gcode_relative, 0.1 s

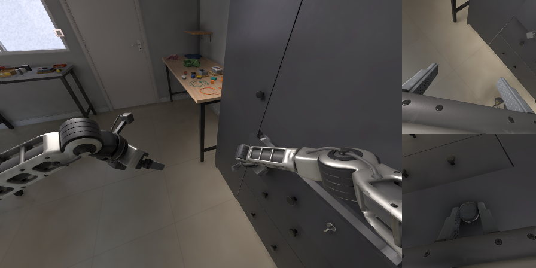R 577 -244 68, 31 -58 -75, 89 45 1, 34. L 415 215 270, 48 -22 -85, -42 -91 0, 110. Base. Head 6 39. Camera 128 7 627, 77 8 -63, 10 -100 0

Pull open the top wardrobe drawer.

T1 G91 G1 X-8.0 Y14.7 Z0.0 A0.0 B0.0 C0.0 S23.4
